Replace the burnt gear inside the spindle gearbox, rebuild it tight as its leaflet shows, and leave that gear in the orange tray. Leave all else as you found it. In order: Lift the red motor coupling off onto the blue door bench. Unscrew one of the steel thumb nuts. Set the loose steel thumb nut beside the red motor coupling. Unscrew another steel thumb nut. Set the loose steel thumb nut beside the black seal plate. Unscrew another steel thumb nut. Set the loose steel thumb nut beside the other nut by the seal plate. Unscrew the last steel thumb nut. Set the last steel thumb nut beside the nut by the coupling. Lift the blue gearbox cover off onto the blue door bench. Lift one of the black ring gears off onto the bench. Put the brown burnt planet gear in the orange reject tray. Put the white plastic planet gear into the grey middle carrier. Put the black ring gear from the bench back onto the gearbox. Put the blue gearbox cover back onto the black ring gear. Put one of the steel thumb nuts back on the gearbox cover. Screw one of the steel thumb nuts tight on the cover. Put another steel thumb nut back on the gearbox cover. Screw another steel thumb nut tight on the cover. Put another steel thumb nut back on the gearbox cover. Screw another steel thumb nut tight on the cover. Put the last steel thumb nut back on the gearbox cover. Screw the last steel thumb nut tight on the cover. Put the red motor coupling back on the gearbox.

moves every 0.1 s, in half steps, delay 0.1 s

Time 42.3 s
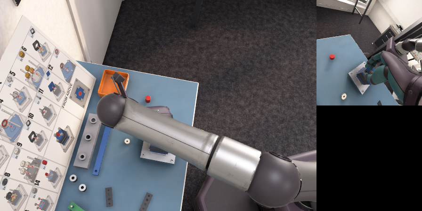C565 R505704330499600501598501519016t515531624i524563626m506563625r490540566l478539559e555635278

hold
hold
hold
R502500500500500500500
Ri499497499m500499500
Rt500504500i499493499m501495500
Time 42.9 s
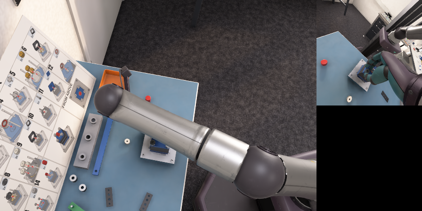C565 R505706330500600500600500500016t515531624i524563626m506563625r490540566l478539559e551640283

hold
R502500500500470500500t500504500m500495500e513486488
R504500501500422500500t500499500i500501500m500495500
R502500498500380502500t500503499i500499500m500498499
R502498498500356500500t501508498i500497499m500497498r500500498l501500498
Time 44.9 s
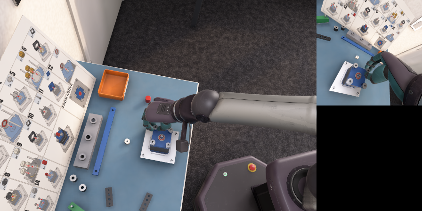C565 R505706330501600501404500527007t515536624i524558625m506557625r490541556l478541551e601607296

R502498500496408501500
R502498500496396501500
R502498500496380501500e481544618
R502498500496364501500
R502498502496352501500
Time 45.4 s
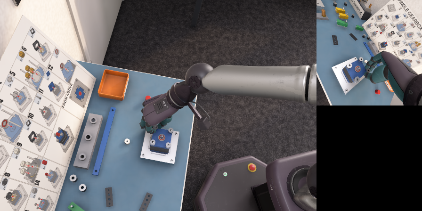C565 R505706330501600502409502458007t515535624i523557625m506557625r490542556l478542551e601611314

R502498502496346501500
R502498502496346499500
R502498502496346499500
R502498502498346498500m500497499r500501500
R502498500498346498500
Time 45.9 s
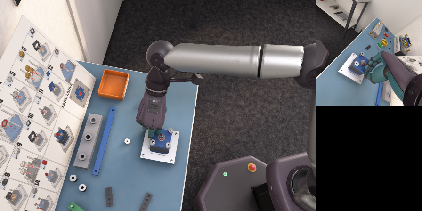C565 R505706330499600501495501400007t515535625i523557625m506556625r490542556l478542551e587628335

R502498500498348498500t499508498
R502498500501352496500
R502498500501384496500e430528453
R502498500501428496500t499506498
R502496500500466498500t500503499i500498499m500499499e476496465
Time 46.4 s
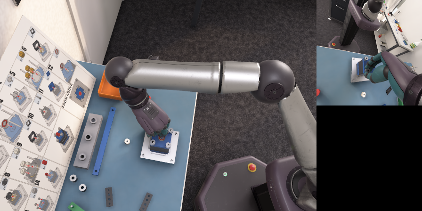C565 R505706330499600500581501441007t515535625i523557625m506557625r490543556l478542551e567641334

R502496500500486498500t500499500i500501500m500501500
R502486500500510498500t500497500i500503500m500503500e496488481
R502476498500536500500t500496500i500504500m500504500e509486496
R504474501500576500500e531476510
R504482501500612500500i500502500m500503500r500499501l500499501
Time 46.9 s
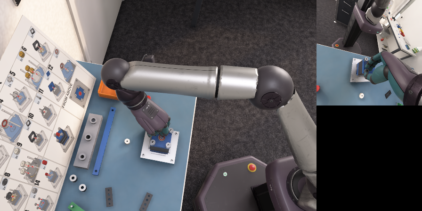C565 R505704330500600500580500440014t515532624i524561625m506561626r490543556l478542551e565639329

R502490500500638500500r500499504
R502494498498652500500l501498505
R503496496498658502500r500499507l501499503
R502496498498660502500m501500500l501498504
R502498498498660502500r500499505l500499504
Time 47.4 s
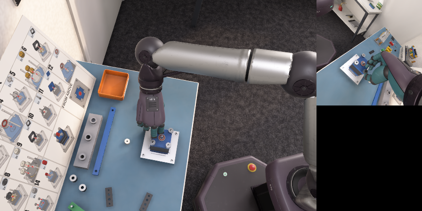C565 R505703330500600501495501400017t515531624i524562625m506563626r490541562l479540555e580629331

R502498500500658502500r500500502
R504498501500658502500r500500502l500500503
R504498501500658502500
R506498501500642502500
R504498501502620502500
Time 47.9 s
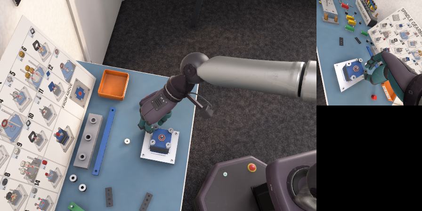C565 R505703330501600500408501460017t515531624i524562625m507563626r490540566l478539559e598612314

R504498501502600502500
R502498498502590502500
R500498498502584502500
R500496498502580502500
R498496498502578502500
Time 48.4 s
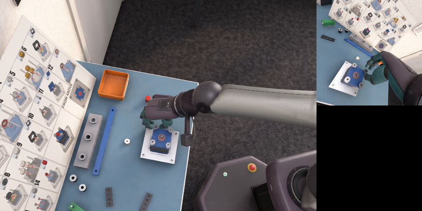C565 R505703330501600499404501529017t515531624i524562625m507563626r490540566l478539560e603607297

R500498498502578500500
R500498500502584500500
R500496502502592500500
R500496502504598501500
R500496502504614499500
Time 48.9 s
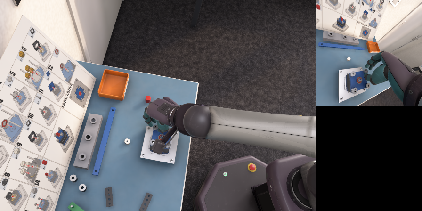C565 R505703330500600498437502577017t515531624i524562625m507563626r490540566l478539560e599608285

R500498502502632498500
R500498500502648498500
R500498498502654498500
R501498496502656498500
R501500496500658498500
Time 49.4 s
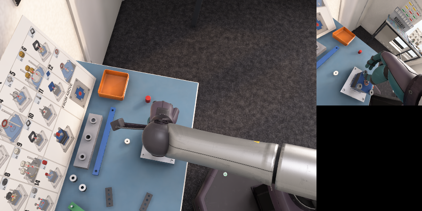C565 R505702331499600499528501596017t515531624i524562625m507563626r490540566l478539560e580616274

R503502496498658498500e375596532
R502502498498656498500
R502512498499634496500
R502524500497608495500
R502524498496570497500
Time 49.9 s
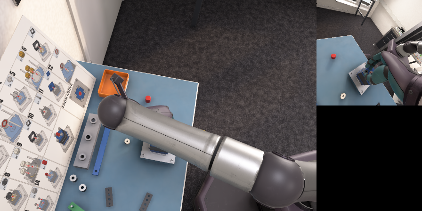C565 R505703330499600501597501523017t515531624i524562625m507563626r490540566l478539560e557634278

R502516498
hold
hold
hold
Rt500504500i500497500m500496500
Rt500505500i500495500m500494500
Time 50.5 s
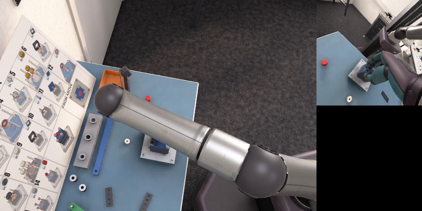C565 R505706330500600500600500501017t515531624i524562625m507563626r490540566l478539560e552640283

Rt500505500
Rt500505500i500495500m500494500
R502500500t500503499i500499500m500498499
Rt501508498i499497499m499496498r500500498l501501498
R502500500500498500500t501508497r500500497
R502500500500462500500t501506498i499498499m499497498l501500497
